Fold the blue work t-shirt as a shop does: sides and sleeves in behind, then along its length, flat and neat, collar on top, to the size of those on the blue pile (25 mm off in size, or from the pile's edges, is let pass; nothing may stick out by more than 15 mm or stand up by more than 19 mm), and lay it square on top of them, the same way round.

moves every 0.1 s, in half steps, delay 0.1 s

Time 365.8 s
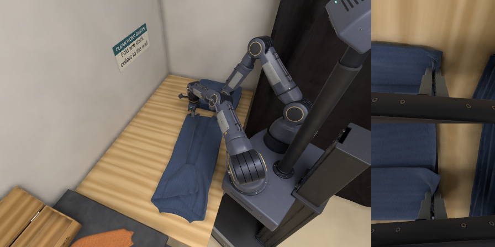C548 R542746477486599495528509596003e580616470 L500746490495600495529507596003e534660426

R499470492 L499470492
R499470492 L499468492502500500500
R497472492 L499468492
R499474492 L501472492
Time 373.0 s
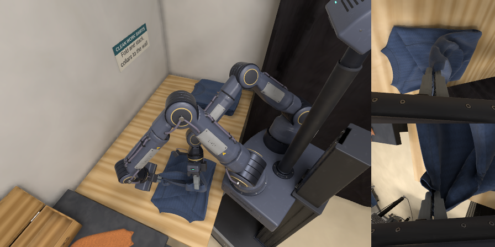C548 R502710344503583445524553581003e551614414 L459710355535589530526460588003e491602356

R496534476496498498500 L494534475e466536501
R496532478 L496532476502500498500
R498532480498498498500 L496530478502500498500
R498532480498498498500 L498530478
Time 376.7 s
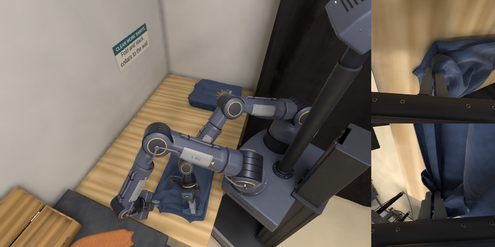C548 R497738328511581442524554581003e538642401 L455738339541585535525453585003e471628349

hold
hold
hold
hold
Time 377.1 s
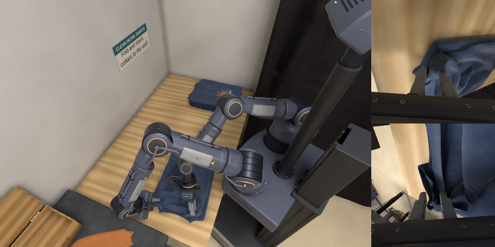C548 R497738328512581442524554580024e538642401 L454738339541585535525453585023e471628349

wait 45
R502496498 L502496498
R500488494 L500494496
R499478490 L498490494
R497470488 L499488492
R501462492 L499484492
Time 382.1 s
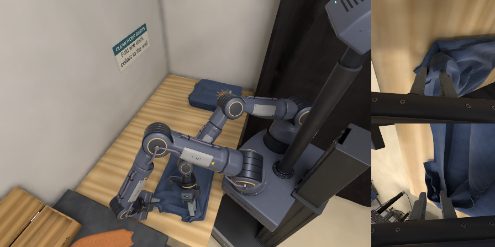C548 R497736327511581442524554580024e539641400 L454737338541585535525453585023e471628349

R504452500500502502500 L499482492
R507442511 L498478494
R510438521500502504500 L500476494
R516438531502502504500 L502472496500500502500
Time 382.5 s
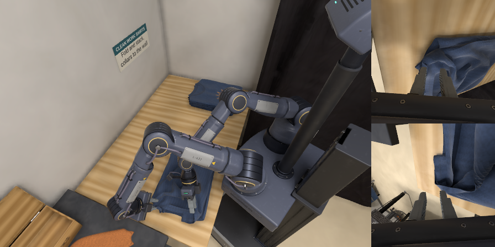C548 R497725327510581442524555580024e541634401 L453733336541585535525453585023e472626348

R519442542506504504500 L504468498498500504500
R522448552510506505500 L506464500498498504500
R527450566513506507500 L508464501498498504500
R530454577515506507500e550426522 L512466499498498506500
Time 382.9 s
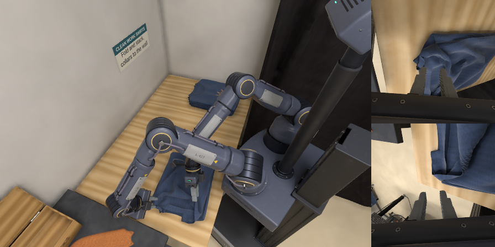C548 R500715335506583445525553581024e547621407 L453728336539586534525455585023e475621348

R531462587515506507500e554432524 L512470499495498508500
R533470591515504507500 L514472501495498508500
R535482591514504505500 L518474501493498509500
R535490589514504505500 L522476502493498509500
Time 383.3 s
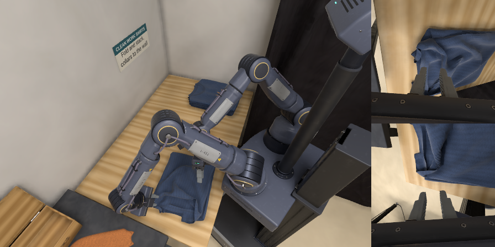C548 R506707352499589454525545585024e558606413 L455722336534588532526458587023e480614349

R535496587514504503500 L524478504493496509500
R533496583514502503500 L526480506495496510500
R533498583512502501500 L528480504493498511500e536464507
R534500577512500501500 L530482506493498509500
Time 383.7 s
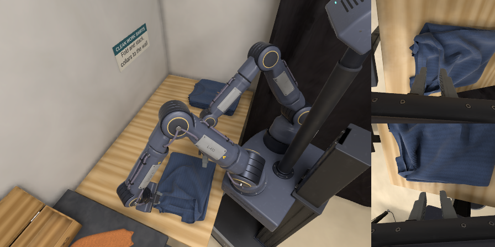C548 R513706373494593463526537589024e567598419 L460717337526592528527465590023e487605349

R532500573510500501500 L530484506495498508500
R529500567510502501500 L530488504495498508500
R525498560510502501500 L528490506495498508500
R524498554508502501500 L526492506496498506500
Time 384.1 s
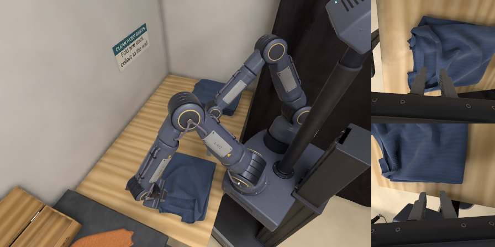C548 R519706387493595470527531591024e573594425 L466714338520595525528470591023e495598349

R520500548506500500500 L524494506496498506500
R519500540506500500500 L520494504
R516500529506500500500 L516496503498500504500
R511498519 L512498501
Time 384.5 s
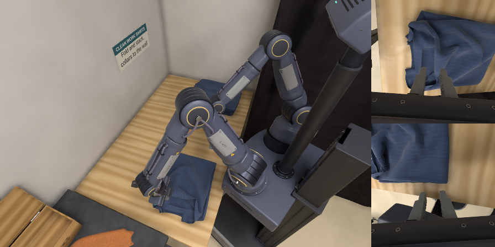C548 R522706397493596474527527592024e577592428 L470713339517596523527474592023e501594348

R505498510
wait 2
L504498500
L504498500500500500507
L504498498502500500500
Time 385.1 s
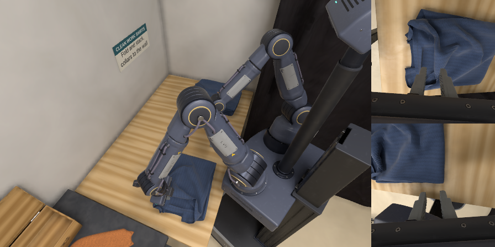C548 R523706399493597475527526593024e579592428 L471714339516596522528474593023e502593348

L506498496504498500500
L506498496508498501500
L508498497510498501500
L510500495510498499500
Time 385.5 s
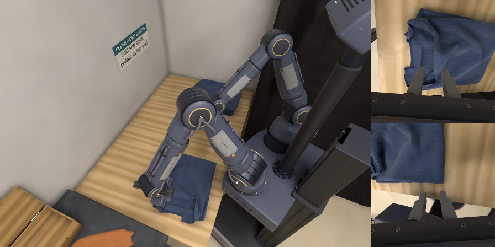C548 R523706399493597475527526593024e579592428 L472713339516596525527471592030e502593346

L513504493512498499500
L513508493514498499500
L515510493516498497500
L514514495518496497500
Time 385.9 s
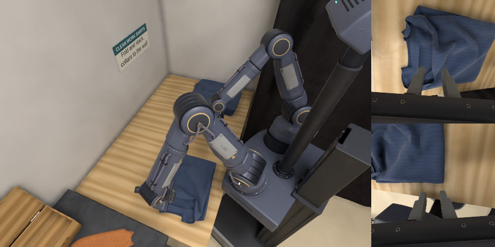C548 R523706399493597475527526593024e579592428 L473714338516593532526465590030e499595343

L514518495520496498500
L514522495520496500500
L514524495522496500500
L514526497522496498500
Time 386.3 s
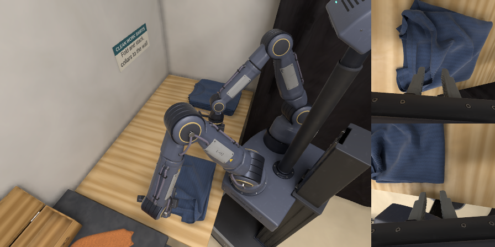C548 R523706399493597475527526593024e579592428 L476719336516587546523451584030e493600338

L514528499522498498500
L512530499520498498500
L514534501520498498500
L517544507520498496500
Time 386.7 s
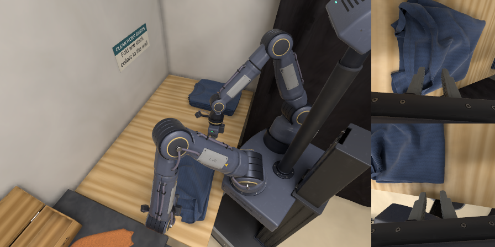C548 R523706399493597475527526593024e579592428 L478724336517579559520439577030e484609333

L519546514518498495500e455568482
L518538520514500497500
R504500500 L516528523512500497500
L514518527
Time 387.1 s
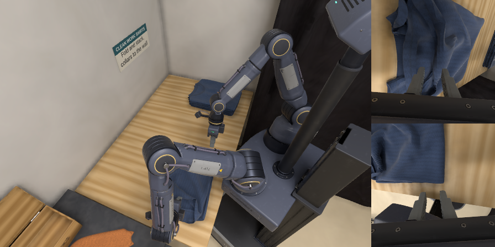C548 R523706399493597475527526593024e579592428 L481734339518569570517428567030e476621329

L514512529
L514506529
L510502527
L506500521
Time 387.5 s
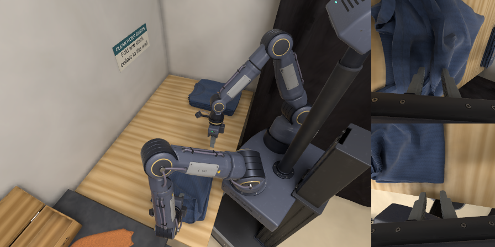C548 R523706399493597475527526593024e579592428 L484737345519567572517426565030e474624329

L505500514
hold
hold
hold
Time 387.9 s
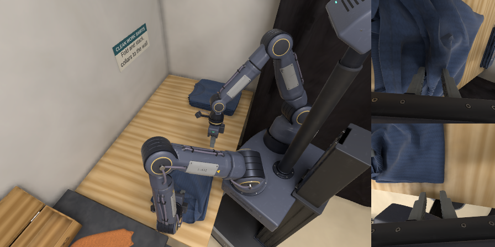C548 R523706399493597475527526593024e579592428 L484737348519567572517426565030e474624330

hold
L502498500500500500490
L502498500500500500490
L502498500500500500490
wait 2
L502498500500500502490
L502498500500500502490
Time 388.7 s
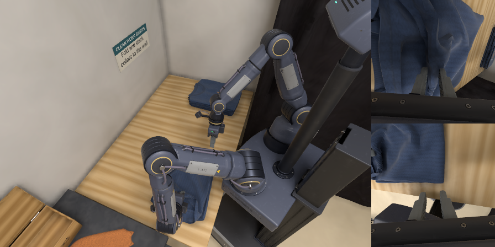C548 R523706399493597475527526593024e579592428 L484737348519567572516426565020e474624331

L504498498500500500495
L504498498500500500495
L502498500500500500495
hold
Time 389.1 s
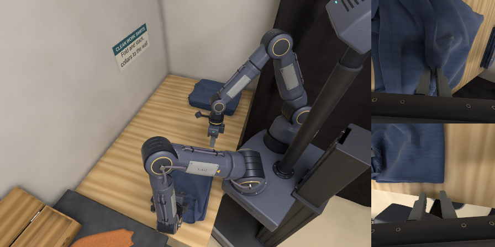C548 R523706399493597475527526593024e579592428 L484737348519567572517426565010e474624330

hold
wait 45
L502496498
L500494496
L499490492502500500500
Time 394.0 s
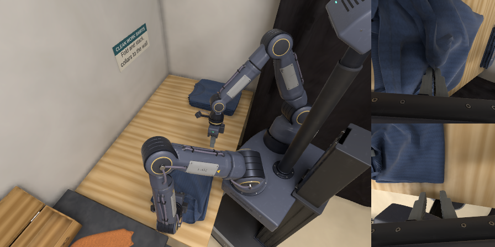C548 R523706399493597475527526593024e579592428 L484737348519567572517426565003e474624330

L497486488
L495482486502502500500
L493482483502502498500
L492486479504502498500
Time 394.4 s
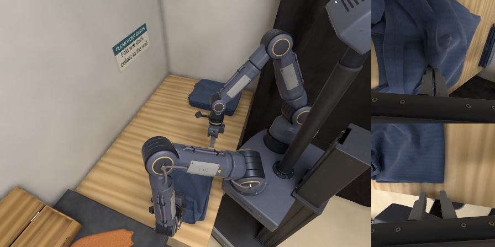C548 R523706399493597475527526593024e579592428 L483735346519566572517425564003e475622330

L490490475
L488494473502502500500
L486498471
L486502469502502500500
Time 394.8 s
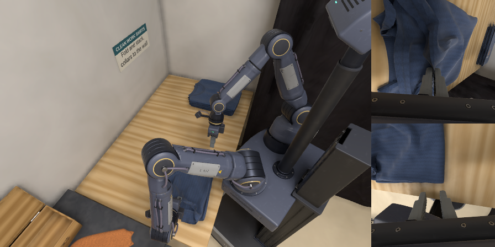C548 R523706399493597475527526593024e579592428 L481733341521565573517424562003e475623328

L486504471500502500500
L488506473
L490508475e490520495
L494510479
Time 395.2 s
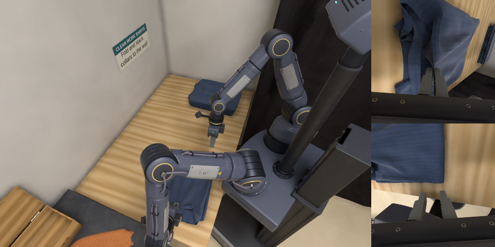C548 R523706399493597475527526593024e579592428 L477734334522564573518424562003e474626325

L493510485
L497510490
L499506492
hold
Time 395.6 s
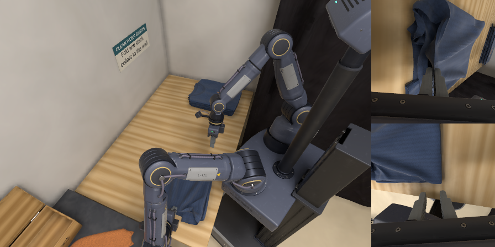C548 R523706399493597475527526593024e578592428 L476736331522564573518424562003e472629324

L500500498
hold
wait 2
L502498502
L502500504
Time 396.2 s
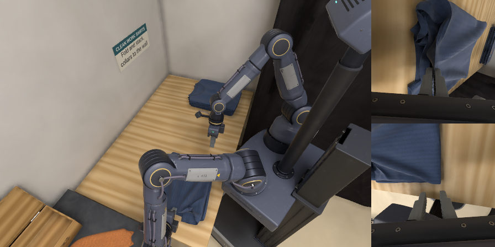C548 R523706399493597475527526593024e578592428 L475737330522564573518424562003e472630324

L501502510
L499502512
L499502512
L499504512
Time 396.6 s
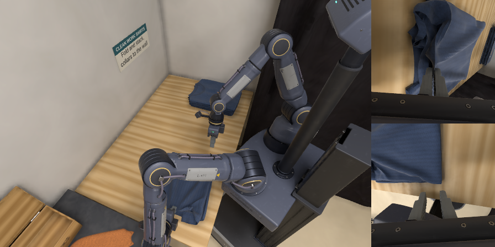C548 R523706399493597475527526593024e578592428 L475737332522565573518424562003e472630324

L501502510
L501500508
hold
hold
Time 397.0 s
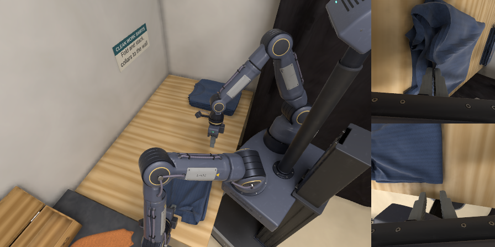C548 R523706399493597475527526593024e578592428 L474738334522565573518424562003e472630325

hold
L502500500500502500517
hold
L502498500
hold
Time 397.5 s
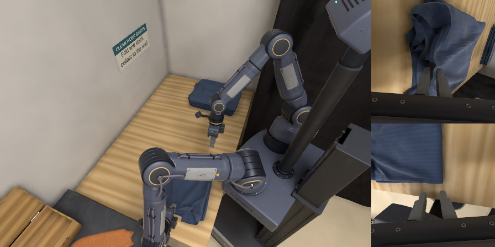C548 R523706399493597475527526593024e578592428 L474738334522564573518424562018e472631325

hold
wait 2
L498498494
L497498488
L494496479
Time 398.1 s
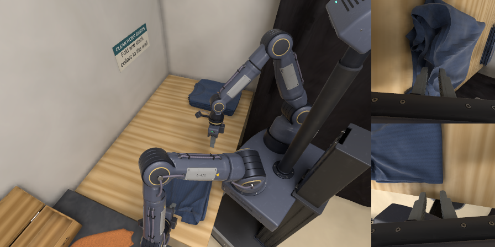C548 R523706399493597475527526593024e578592428 L474738334522564573518424562020e472630325

L492492473
L492488471
L496484472
L502478474498498502500
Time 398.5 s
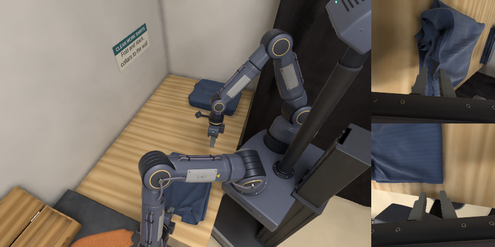C548 R523706399493597475527526593024e578592428 L472737328523564573518423562020e472631323

L508470475496498504500
L516462477494500504500
L522460480492500501500e519462510
L527462484492500501500e519462512
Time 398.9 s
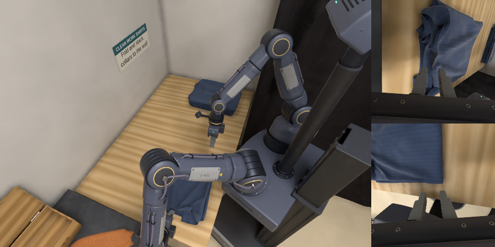C548 R523706399493597475527526593024e578592428 L474730323521567571519426565020e475626322

L529466488492500503500
L531472492494502504500
L532476497494502502500
L530480500494500502500
